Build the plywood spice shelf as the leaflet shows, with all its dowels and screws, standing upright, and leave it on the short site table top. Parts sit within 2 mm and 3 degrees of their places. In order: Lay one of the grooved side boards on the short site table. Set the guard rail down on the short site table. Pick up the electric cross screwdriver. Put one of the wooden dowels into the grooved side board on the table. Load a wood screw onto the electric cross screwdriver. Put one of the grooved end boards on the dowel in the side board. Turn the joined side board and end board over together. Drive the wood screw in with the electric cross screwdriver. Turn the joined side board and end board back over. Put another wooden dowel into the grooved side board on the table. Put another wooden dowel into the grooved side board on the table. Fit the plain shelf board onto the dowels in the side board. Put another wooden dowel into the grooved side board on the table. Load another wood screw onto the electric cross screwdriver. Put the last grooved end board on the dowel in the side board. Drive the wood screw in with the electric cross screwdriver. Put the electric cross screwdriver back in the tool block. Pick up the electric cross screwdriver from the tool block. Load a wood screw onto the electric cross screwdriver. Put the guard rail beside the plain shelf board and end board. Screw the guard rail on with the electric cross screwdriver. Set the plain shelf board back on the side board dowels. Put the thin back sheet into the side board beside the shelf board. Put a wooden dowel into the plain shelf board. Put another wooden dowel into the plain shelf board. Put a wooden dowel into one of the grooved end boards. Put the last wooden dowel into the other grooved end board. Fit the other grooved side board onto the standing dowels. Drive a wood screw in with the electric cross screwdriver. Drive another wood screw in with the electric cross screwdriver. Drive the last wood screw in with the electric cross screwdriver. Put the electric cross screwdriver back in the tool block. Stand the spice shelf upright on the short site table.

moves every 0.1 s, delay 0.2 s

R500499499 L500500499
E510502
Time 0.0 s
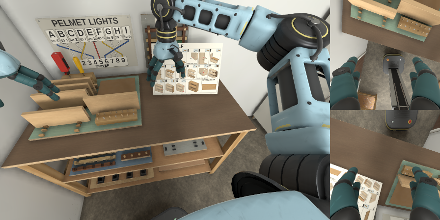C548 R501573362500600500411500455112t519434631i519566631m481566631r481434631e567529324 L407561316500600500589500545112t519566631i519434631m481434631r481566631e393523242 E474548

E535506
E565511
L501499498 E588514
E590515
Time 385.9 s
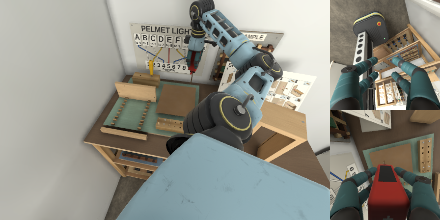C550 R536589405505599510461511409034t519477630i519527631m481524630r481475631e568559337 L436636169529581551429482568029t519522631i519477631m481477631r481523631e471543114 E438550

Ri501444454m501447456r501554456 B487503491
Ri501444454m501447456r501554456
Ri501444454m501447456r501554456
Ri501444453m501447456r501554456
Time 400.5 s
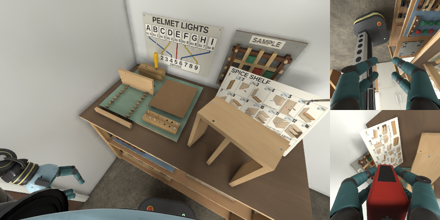C552 R610547297508578562428548449034t519477630i519527630m481524630r481475631e626557211 L419636271558581490540483590029t519522631i519477631m481477631r481523631e380542219 E508552

Ri502445453m503448455r503555454 L506502544502500509500
Ri502445453m503448455r503555454 L507502556502500511500
Ri502445453m503448455r503555454 L508503561503500512500e489517550
Ri502445453m503448455r503555454 L509503563503500513500e492519553
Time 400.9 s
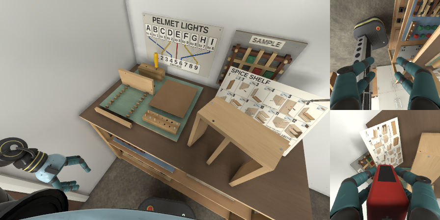C552 R610547297508578562428548449034t519477630i519527630m481524630r481475631e626557211 L420637282552585490541485590045t519531631i519470631m481470631r481530631e377544226 E508552

Ri502445453m503448455r503555454 L509502563504499513500
Ri502445453m503448455r503555454 L508502563504499513500
Ri502445453m503448455r503555454 L508502563504499513500
Ri502445453m503448455r503555454 L509502563503500514500
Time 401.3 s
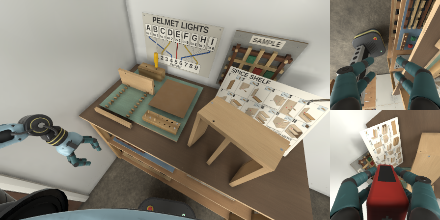C552 R610547297508578562428548449034t519477630i519527630m481524630r481475631e626557211 L423638303539592492543489589046t519531631i519469631m481469631r481531631e374550244 E508552

Ri503445453m503448455r503555454 L509502563503500514500
Ri503445453m503448455r503555454 L509503563504500514500
Ri503445453m503448455r503555454 L508503562504500513500
Ri503445453m503448455r503555454 L508502562504500513500e529509554
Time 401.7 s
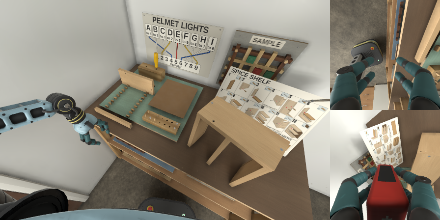C552 R610547297508578562428548449034t519477630i519527630m481524630r481475631e626557211 L425639325524597495545494589046t519531631i519469631m481469631r481531631e377555264 E508552

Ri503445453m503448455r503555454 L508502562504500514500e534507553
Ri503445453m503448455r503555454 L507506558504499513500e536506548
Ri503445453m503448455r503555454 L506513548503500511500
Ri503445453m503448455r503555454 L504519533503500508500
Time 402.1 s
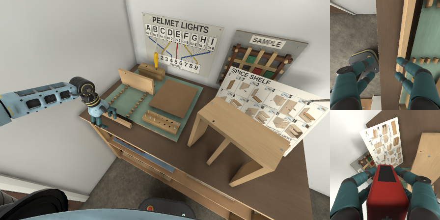C552 R610547296508578562428548449034t519477630i519527630m481524630r481475631e625557211 L428640347509600498546498589046t519531631i519469631m481469631r481531631e386559283 E508552

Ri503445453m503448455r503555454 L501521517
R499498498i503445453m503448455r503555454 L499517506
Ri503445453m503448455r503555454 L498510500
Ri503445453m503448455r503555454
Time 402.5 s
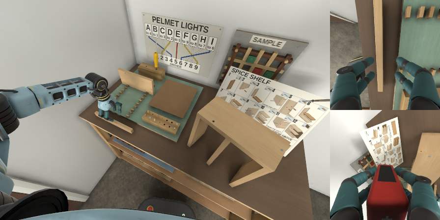C552 R610547296508578562428548449034t519477630i519527630m481524630r481475631e625557210 L429645357501600499545500589046t519531631i519469631m481469631r481531631e396562294 E508552

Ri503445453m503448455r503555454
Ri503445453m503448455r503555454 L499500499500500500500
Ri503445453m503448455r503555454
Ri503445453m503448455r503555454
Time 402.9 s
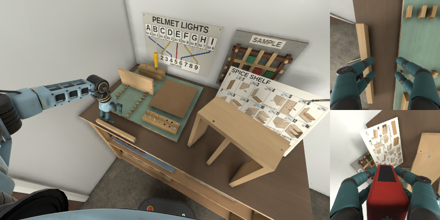C552 R610547296508578562428548449034t519477630i519527630m481524630r481475631e625557211 L429648358500600500546500589046t519531631i519469631m481469631r481531631e397563295 E508552

Ri503445453m503448455r503555454 L502500493
Ri503445453m503448455r503555454 L509501482
Ri503445453m503448455r503555454 L514503471
Ri503445453m503448455r503555454 L517504465
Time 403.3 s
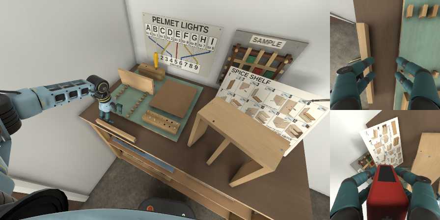C552 R610547296507578562428548449034t519477630i519527630m481524630r481475631e625557211 L429648358500600500546500589046t519531631i519469631m481469631r481531631e397563295 E508552

Ri503445453m503448455r503555454 L518505463
Ri503445453m503448455r503555454 L519504463
Ri503445453m503448455r503555454 L516503469
Ri503445452m503448455r503555454 L510502480
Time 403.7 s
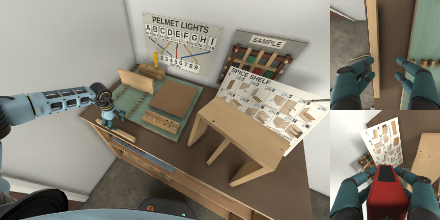C552 R610547296507578562428548449034t519477630i519527630m481524630r481475631e625557211 L436650346500600501545500589046t519531631i519469631m481469631r481531631e393563291 E508552

Ri503445452m503448455r503555454 L504501491
Ri503445453m503448455r503555454
Ri503445453m503448455r503555454
Ri503445453m503448455r503555454
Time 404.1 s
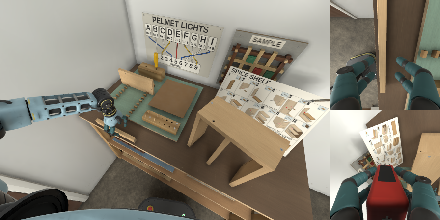C552 R610547296507578562428548449034t519477630i519527630m481524630r481475631e625557211 L439650339500600500545500589046t519531631i519469631m481469631r481531631e391563289 E508552

Ri503445453m503448455r503555454
Ri503445453m503448455r503555454
Ri503445453m503448455r503555454 L500499498
Ri503445452m503448455r503555454
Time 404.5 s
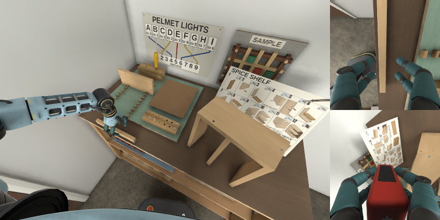C552 R610547296507578562428548449034t519477630i519527630m481524630r481475631e625557211 L439651339500600500545500589046t519531631i519469631m481469631r481531631e391563289 E508552

Ri503445453m503448455r503555454
Ri503445453m503448455r503555454
Ri503445453m503448455r503555454
Ri503445453m503448455r503555454
Ri503445453m503448455r503555454
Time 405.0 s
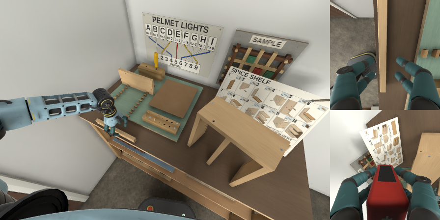C552 R610547296507578562428548449034t519477630i519527630m481524630r481475631e625557211 L439650339500600500546500589046t519531631i519469631m481469631r481531631e391563289 E508552

Ri503445453m503448455r503555454 L499504500
Ri503445453m503448455r503555454 L500509500
Ri503445453m503448455r503555454 L501513502
Ri503445453m503448455r503555454 L502513505
Ri503445453m503448455r503555454 L503508507
Ri503445453m503448455r503555454 L504503508
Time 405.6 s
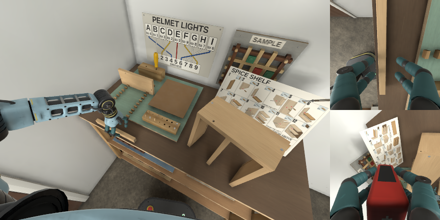C552 R610547296507578562428548449034t519477630i519527630m481524630r481475631e625557211 L440652339500600500546500589046t519531631i519469631m481469631r481531631e392564290 E508552

Ri503445453m503448455r503555454 L504499507
Ri503445453m503448455r503555454 L504498508
Ri503445453m503448455r503555454 L504497508
Ri503445453m503448455r503555454 L504497508
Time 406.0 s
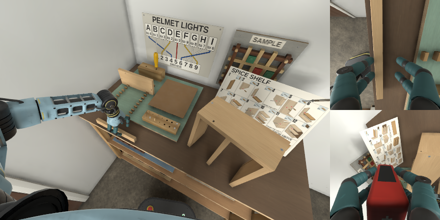C552 R610547296507578562428548449034t519477630i519527630m481524630r481475631e625557211 L441655342500600500546500589046t519531631i519469631m481469631r481531631e395565292 E508552

Ri503445453m503448455r503555454 L503497506
Ri503445453m503448455r503555454 L502498505
Ri503445453m503448455r503555454
Ri503445453m503448455r503555454
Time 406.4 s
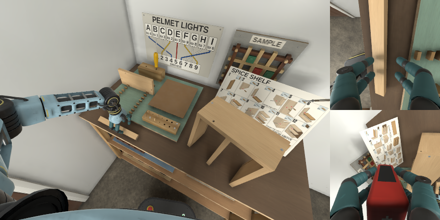C552 R610547296507578562428548449034t519477630i519527630m481524630r481475631e625557211 L442654345500600500546500589046t519531631i519469631m481469631r481531631e397565294 E508552

Ri503445453m503448455r503555454
Ri503445453m503448455r503555454
Ri503445453m503448455r503555454
Ri503445453m503448455r503555454
Ri503445453m503448455r503555454 L496500493t500496500i500506500m500506500r500494500
Ri503445453m503448455r503555454 L493501488500500501500t500499500i500501500m500501500r500499500
Ri503445452m503448455r503555454 L492505487t500495499i500507499m500507499r500493499
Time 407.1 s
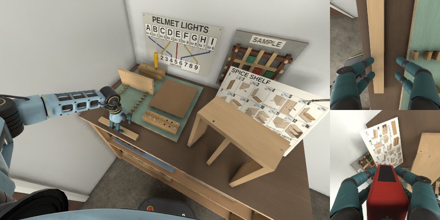C552 R610547296507578562428548449034t519477630i519527630m481524630r481475631e625557211 L443654346500600500546500589046t519531631i519469631m481469631r481531631e397565294 E508552

Ri503445452m503448455r503555454 L494509490t500501500i500498500m500498500r500502500
Ri503445453m503448455r503555454 L497513494
Ri503445453m503448455r503555454 L498514497
Ri503445453m503448455r503555454 L499510499m500498501
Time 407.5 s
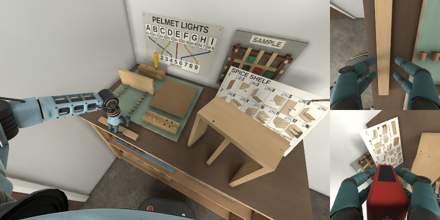C552 R610547296507578562428548449034t519477630i519527630m481524630r481475631e625557211 L441655343499600500546500589038t519528631i519473630m481474630r481527630e395566292 E508552

Ri503445453m503448455r503555454
Ri503445452m503448455r503555454
Ri503445452m503448455r503555454 L499500499t500495500i500504500m500505500r500496500
Ri503445453m503448455r503555454
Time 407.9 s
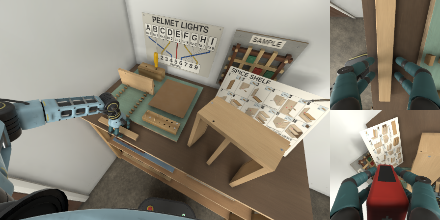C552 R610547296507578562428548449034t519477630i519527630m481524630r481475631e625557211 L441659342499600500546501589043t519530631i519470631m481470631r481530631e396567293 E508552

Ri503445453m503448455r503555454 Lt500495500m500505500r500496500
Ri503445453m503448455r503555454 Lt500495500i500504500m500505500r500496500
Ri503445452m503448455r503555454 Lt500495500i500504500m500505500r500496500
Ri503445452m503448455r503555454 Lt500495500i500504500m500505500r500496500
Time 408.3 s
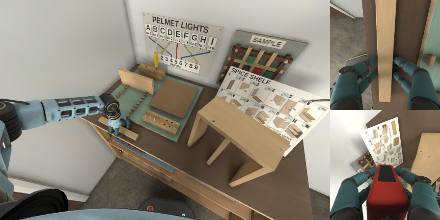C552 R610547296507578562428548449034t519477630i519527630m481524630r481475631e625557211 L441659342499600500546500589036t519525631i519473631m481474631r481527631e396567293 E508552

Ri503445453m503448455r503555454 Lt500495500i500504500m500505500r500496500
Ri503445453m503448455r503555454 Lt499500500i500504501m500501500r500496501
Ri503445453m503448455r503555454 Li500499501r500496501
Ri503445452m503448455r503555454 Lt500493498i500509498m500511497r500492498
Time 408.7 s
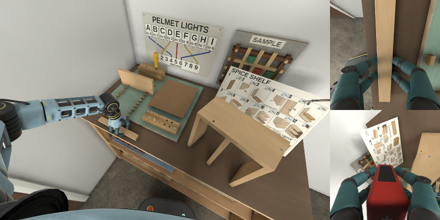C552 R610547296507578562428548449034t519477630i519527630m481524630r481475631e625557211 L441659342499600500546500589028t519521631i519477631m481478631r481522631e396567293 E508552

Ri503445452m503448455r503555454 Lt500475489i500533483m500535482r500468483
Ri503445453m503448455r503555454 Lt500463478i500549463m500551462r500452463
Ri503445453m503448455r503555454 Lt500460472i500552453m500553451r500449453
Ri503445453m503448455r503555454 Lt500462474r500450455
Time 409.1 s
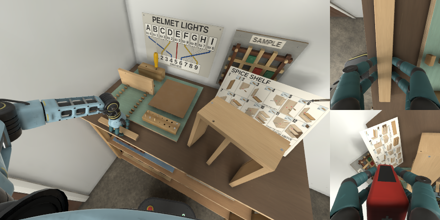C552 R610547296507578562428548449034t519477630i519527630m481524630r481475631e625557211 L441659342499600500546500589024t518519630i519479631m481480631r481519631e396567293 E508552

Ri503445452m503448455r503555454 Li500552453m500553451
Ri503445452m503448455r503555454 Lt500463475
Ri503445453m503448455r503555454
Ri503445453m503448455r503555454
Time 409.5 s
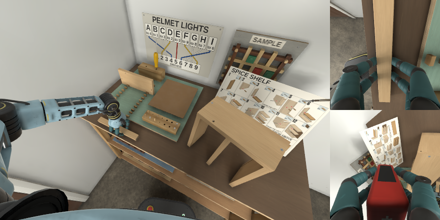C552 R610547296507578562428548449034t519477630i519527630m481524630r481475631e625557211 L441659342499600500546500589022t518518630i519479631m481480631r481518630e396567293 E508552

Ri503445453m503448455r503555454
Ri503445452m503448455r503555454
Ri503445452m503448455r503555454
Ri503445453m503448455r503555454
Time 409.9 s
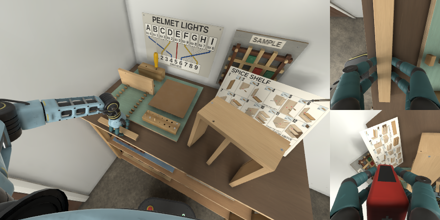C552 R610547296507578562428548449034t519477630i519527630m481524630r481475631e625557211 L441660342499600500546500589022t518518630i519479631m481480631r481518630e396567293 E508552

Ri503445453m503448455r503555454 L500498499
Ri503445453m503448455r503555454 L500490499
Ri503445452m503448455r503555454 L499479499e495490498
Ri503445452m503448455r503555454 L499465499e492483497
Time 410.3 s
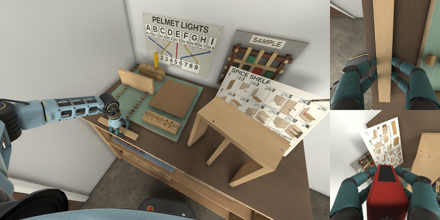C552 R610547296507578562428548449034t519477630i519527630m481524630r481475631e625557211 L441659342499600500546500589022t518518630i519479631m481480631r481518630e396567293 E508552

Ri503445452m503448455r503555454 L499455499
Ri503446453m503448455r503555454 L499463499
Ri503446453m503448455r503555454
Ri503446453m503448455r503555454
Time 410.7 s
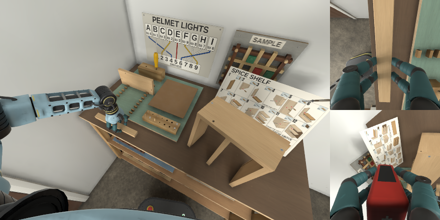C552 R610547296507578562428548449034t519477630i519527630m481524630r481475631e625557211 L441648342499600501545500589022t518518630i519479631m481480631r481518630e393562291 E508552

Ri503446453m503448455r503555454 Lt501463476i500552452
Ri503446453m503448455r503555454 L500499499
Ri503446453m503448455r503555454
Ri503446453m503448455r503555454 B498497506
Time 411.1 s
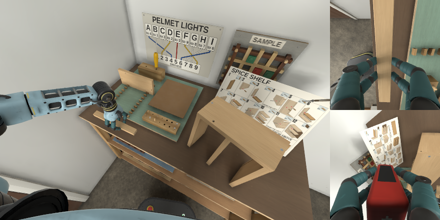C552 R610547296507578562428548449034t519477630i519526630m481524630r481475631e625557211 L440645342499600500545500589022t519518630i519479631m481480631r481518630e392561290 E508552

Ri503446453m503448455r503555454 B493491516
Ri503446453m503448455r503555454 B487484529
Ri503446453m503448455r503555454 B482478541
Ri503446453m503448455r503555454 B478472552
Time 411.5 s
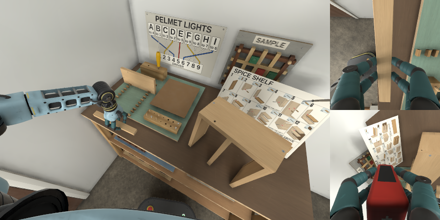C552 R610547296508578562429548449034t519477630i519526630m481524630r481475631e626557210 L441645342499600500546501589022t519518630i519479631m481480631r481518630e393560290 E508552

Ri503446453m503448455r503555454 B475467561
Ri503446453m503448455r503555454 B472462569
Ri503446453m503448455r503555454 Lt499464477i500552451 B470459574
Ri503446453m503448455r503555454 B468457578
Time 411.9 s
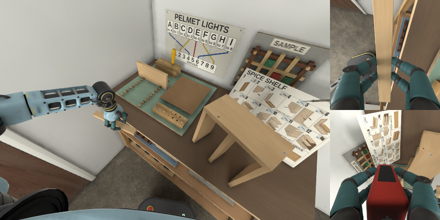C552 R610546296508578562428548449034t519477630i519526630m481524630r481475631e624557209 L441644342499600500545500589022t519518630i519479631m481480631r481518630e393561295 E508552

Ri503446453m503448455r503555454 B468456579
Ri503446453m503448455r503555454 L500499499 B468457578
Ri503446453m503448455r503555454 B470459575
Ri503446453m503448455r503555454 B472462569
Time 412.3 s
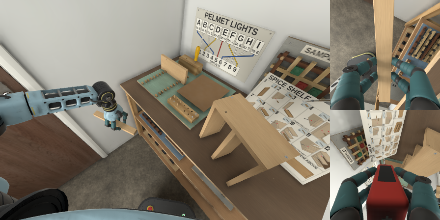C552 R610547296508578562428548449034t519477630i519526630m481524630r481475631e626557211 L441644342499600500545500589022t518518630i519479631m481480631r481518630e392561291 E508552

Ri503446453m503448455r503555454 B475466562
Ri503446453m503448455r503555454 B478471553
Ri503446453m503448455r503555454 B482477542
Ri503446453m503448455r503555454 B487484530
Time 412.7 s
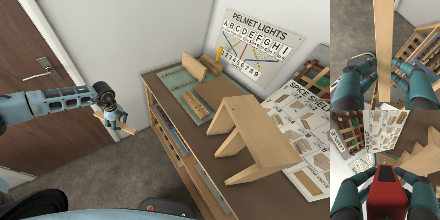C552 R610547297507578562428547449034t519477630i519526630m481524630r481475631e624557210 L440644343499600500545500589022t518518630i519479631m481480631r481518630e392561295 E508552

Ri503446453m503448455r503555454 B492491518
Ri503446453m503448455r503555454
Rt499536481i503446453m503448455r503555454
Ri503446453m503448455r503555454
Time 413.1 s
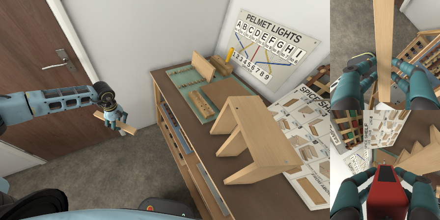C552 R610547297507578562428548449034t519477630i519526630m481524630r481475631e625557212 L440644343499600500546500589022t518518630i519479631m481480631r481518630e392561292 E508552

Ri503446453m503448455r503555454
Ri503446453m503448455r503555454
Ri503446453m503448455r503555454
Ri503446453m503448455r503555454
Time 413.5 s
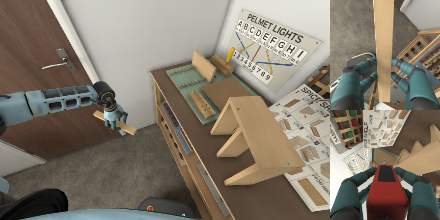C552 R610547296508578562428548449034t519477630i519526630m481524630r481475631e626557210 L441645342499600500546500589022t518518630i519479631m481480631r481518630e392561290 E508552

Ri503446453m503448455r503555454
Ri503446453m503448455r503555454
Ri503446453m503448455r503555454
Ri503446453m503448455r503555454
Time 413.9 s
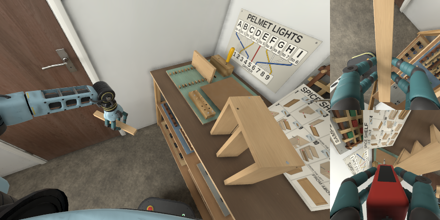C552 R610547296507578562428548449034t519477630i519526630m481524630r481475631e625557211 L441644342499600500545500589022t518518630i519479631m481480631r481518630e392561291 E508552

Ri503446453m503448455r503555454
Ri503446453m503448455r503555454 L500499499t500464478i500552450
Ri503446453m503448455r503555454 L508497498500499497500
Ri503446453m503448455r503555454 L518494496499497493500
Ri503446453m503448455r503555454 L534489493498495487500
Ri503446453m503448455r503555454 L547485491497493482500
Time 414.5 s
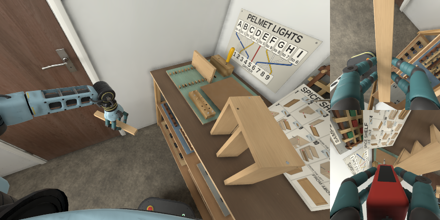C552 R610547296507578562428548449034t519477630i519526630m481524630r481475631e625557211 L442644342501600500545500589022t518518630i519479631m481480631r481518630e392561291 E508552

Ri503446453m503448455r503555454 L556483489496492479500
Ri503446453m503448455r503555454 L559481489496492477500
Ri503446453m503448455r503555454 L560481488496492476500
Ri503446453m503448455r503555454 L560481489496492476500
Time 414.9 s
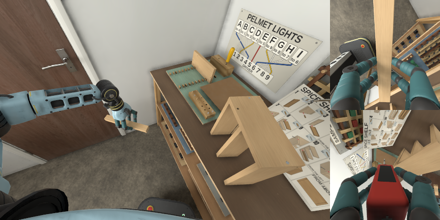C552 R610547296507578562428548449034t519477630i519526630m481524630r481475631e625557211 L459639339521598497537495593022t518518630i519479631m481480631r481518630e393562291 E508552

Ri503446453m503448455r503555454 L560482488496491476500e507507505
Ri503446453m503448455r503555454 L560482488496491476500
Ri503446453m503448455r503555454 L560482488496491476500
Ri503446453m503448455r503555454 L561482488496491476500
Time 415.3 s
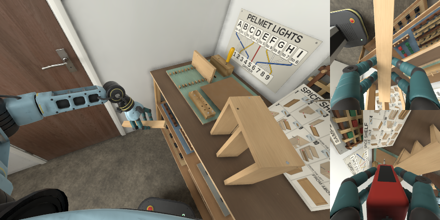C552 R610547296507578562428548449034t519477630i519526630m481524630r481475631e625557211 L480633336547588496525490596022t518518630i519479631m481480631r481518630e395564293 E508552

Ri503446453m503448455r503555454 L560482488496491476500
Ri503446453m503448455r503555454 L561482488496491476500
Ri503446453m503448455r503555454 L561482488497491476500
Ri503446453m503448455r503555454 L561482488497491476500t501464479m499553450r499451455
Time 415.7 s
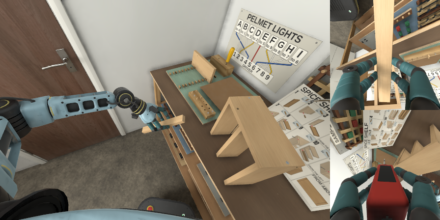C552 R610547296507578562428548449034t519477630i519526630m481524630r481475631e625557211 L502627332570572498512490599022t518518630i519479631m481480631r481518630e399568295 E508552

Ri503446453m503448455r503555454 L560482488497491476500e525521508
Ri503446453m503448455r503555454 L560482487496491476500e528521508
Ri503446453m503448455r503555454 L560484487496492476500e532522508
Ri503446453m503448455r503555454 L558486488497492478500e536522508
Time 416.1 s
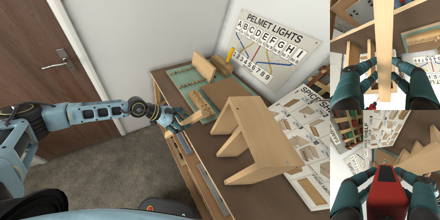C552 R610547296507578562428548449034t519477630i519526630m481524630r481475631e625557211 L521622329585553503501492600022t519518630i519479631m481480631r481518630e406575298 E508552

Ri503446453m503448455r503555454 L549494491498494483500e536519507
Ri503446453m503448455r503555454 L539502494499496490500e532515505
Ri503446453m503448455r503555454 L526508497500498495500
Ri503446453m503448455r503555454 L517508499
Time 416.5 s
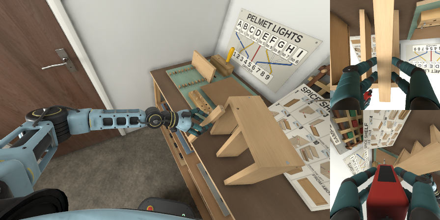C552 R610547296507578562428548449034t519477630i519526630m481524630r481475631e625557211 L543617326595529510491498600022t519518630i519479631m481480631r481519630e417582301 E508552

Ri503446453m503448455r503555454 L508506499500499499500
Ri503446453m503448455r503555454 L503503499
Ri503446453m503448455r503555454 L500501499
Ri503446453m503448455r503555454
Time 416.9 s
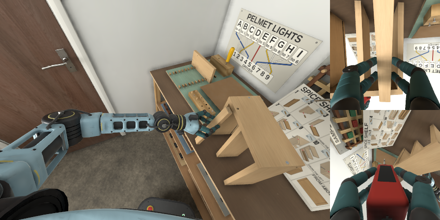C552 R610547296507578562428548449034t519477630i519526630m481524630r481475631e625557211 L550619326596526511489498599022t519518630i519479631m481480631r481519630e424586301 E508552

Ri503446453m503448455r503555454
Ri503446453m503448455r503555454
Ri503446453m503448455r503555454 L500501499
Ri503446453m503448455r503555454 L501504500501501500500
Ri503446453m503448455r503555454 L504508500
Ri503446453m503448455r503555454 L506509501501501500500t499465480i500552449
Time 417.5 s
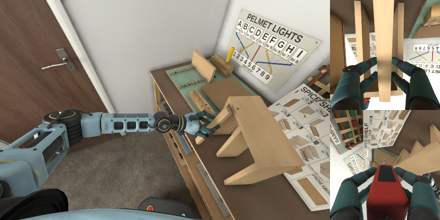C552 R610547296507578562428548449034t519477630i519526630m481524630r481475631e625557211 L550620326596526511489498599022t519518630i519479631m481480631r481519630e425586301 E508552

Ri503446453m503448455r503555454 L509507501501501500500
Ri503446453m503448455r503555454 L512503500
Ri503446453m503448455r503555454 L513500500500500499500
Ri503446453m503448455r503555454 L513499500500500498500
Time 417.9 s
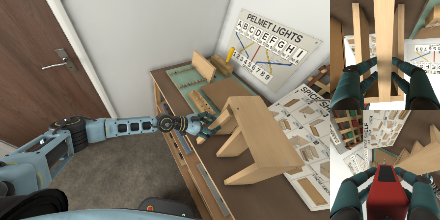C552 R610547296507578562428548449034t519477630i519526630m481524630r481475631e625557211 L552622326596527510490497599022t519518630i519480631m481480631r481519630e428592298 E508552

Ri503446453m503448455r503555454 L513499499500500494500
Ri503446453m503448455r503555454 L511499499501500490500
Ri503446453m503448455r503555454 L510499499501499487500
Ri503446453m503448455r503555454 L510498500501499486500
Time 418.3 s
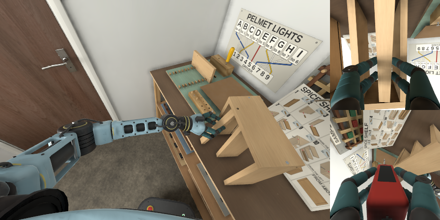C552 R610547296507578562428548449034t519477630i519526630m481524630r481475631e625557211 L557623327596525509491497600022t518518630i519480630m481480631r481519630e433596296 E508552

Ri503446453m503448455r503555454 L510498500501499486500
Ri503446453m503448455r503555454 L509499500501499487500
Ri503446453m503448455r503555454 L505500499500499490500
Ri503446453m503448455r503555454 L501500499
